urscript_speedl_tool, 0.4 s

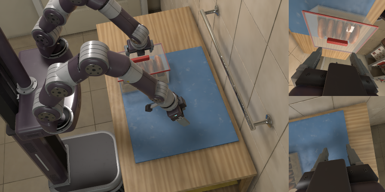R 64 1202 711, 41 91 7, 19 0 -98, 60. L -114 1173 1040, -8 91 41, -98 1 -21, 94. Base. Camera 1392, -6 83 56, 100 8 0

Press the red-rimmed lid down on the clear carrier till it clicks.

halt
